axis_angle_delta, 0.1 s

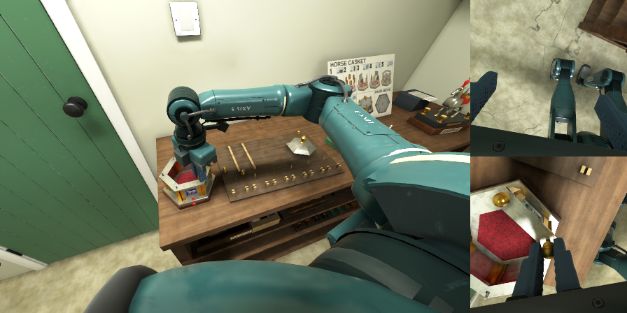R 423 -109 114, 1 -1 -100, -94 -33 0, 13. L 304 263 233, 1 0 -100, 0 -100 0, 110. Base. Head -29 43. Camera 101 -41 482, 63 -36 -69, -49 -87 0

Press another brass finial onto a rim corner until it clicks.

right position: 0.0 0.0 -0.5; rotation: 0.31 0.53 0.79 0.3; gripper: 0.0
left position: 0.0 0.0 0.0
base: 0.0 0.0 0.0
